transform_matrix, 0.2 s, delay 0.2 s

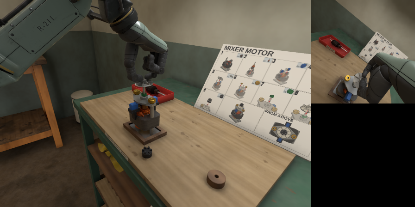R 639 120 190, 0 0 -100, 94 35 0, 3, tips 22 39 129, 25 67 131, 8 54 76, -13 52 68. Camera 524 -346 350, 27 86 -43, 96 -29 2
matrix: -0.352 0.936 -0.004 0.639 0.936 0.352 0.001 0.120 0.002 -0.004 -1.000 0.190; gripper: 0.003; thumb: 0.022 0.039 0.129; index: 0.025 0.067 0.131; middle: 0.008 0.054 0.076; ring: -0.013 0.052 0.068

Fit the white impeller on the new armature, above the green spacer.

matrix: -0.352 0.936 -0.005 0.639 0.936 0.352 0.000 0.119 0.002 -0.004 -1.000 0.169; gripper: 0.000; thumb: 0.022 0.043 0.127; index: 0.025 0.063 0.129; middle: 0.008 0.053 0.078; ring: -0.013 0.051 0.070
